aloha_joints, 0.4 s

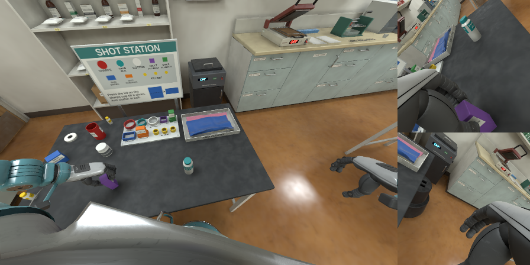R joints 12 111 -35 139 40 -37 75, 357 -377 203, 0 0 -100, 100 -1 0, 62, tips 15 8 124, 21 86 125, 4 85 125. L joints 25 107 -84 121 35 10 23, 224 421 72, 0 0 -100, -78 62 0, 24, tips 15 -27 124, 21 -65 125, 4 -65 125. Torso joints 358. Base. Camera 125 17 608, 61 14 -78, 22 -98 0
[0.436, 1.874, -1.468, 2.118, 0.610, 0.166, 0.395, 0.25, 0.015, -0.027, 0.124, 0.021, -0.065, 0.125, 0.004, -0.065, 0.125, 0.211, 1.941, -0.606, 2.430, 0.690, -0.638, 1.313, 0.65, 0.015, 0.008, 0.124, 0.021, 0.086, 0.125, 0.004, 0.085, 0.125, 0.358, 0.000, 0.000, 0.000]

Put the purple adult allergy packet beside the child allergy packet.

[0.346, 1.993, -1.358, 2.195, 0.589, 0.199, 0.474, 0.09, 0.016, -0.036, 0.122, 0.021, -0.059, 0.123, 0.004, -0.062, 0.124, 0.211, 1.941, -0.606, 2.429, 0.690, -0.637, 1.313, 0.65, 0.015, 0.008, 0.124, 0.021, 0.085, 0.125, 0.004, 0.085, 0.126, 0.358, 0.000, 0.000, 0.000]
